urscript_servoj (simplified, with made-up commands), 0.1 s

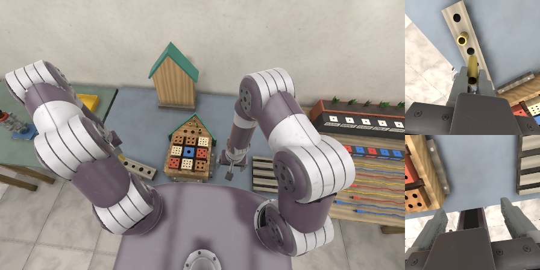R joints -24 28 47 107 0 -3 24, 298 -81 977, 0 0 -100, 0 -100 0, 94. L joints 44 38 33 99 -2 11 2, 307 433 989, 0 1 -100, 69 -72 -1, 19. Torso joints 903. Base. Camera 7 10 1761, 49 5 -87, 11 -99 0
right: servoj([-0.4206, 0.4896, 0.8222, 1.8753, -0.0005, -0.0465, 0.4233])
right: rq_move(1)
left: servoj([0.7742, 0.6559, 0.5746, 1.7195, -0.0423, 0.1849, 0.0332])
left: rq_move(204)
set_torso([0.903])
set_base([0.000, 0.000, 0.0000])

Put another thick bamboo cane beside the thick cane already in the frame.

right: servoj([-0.4194, 0.4906, 0.8211, 1.8735, -0.0025, -0.0446, 0.4239])
left: servoj([0.6745, 0.5698, 0.5583, 1.7815, -0.0045, 0.2318, 0.0172])
left: rq_move(254)
set_base([0.000, 0.000, 0.0003])
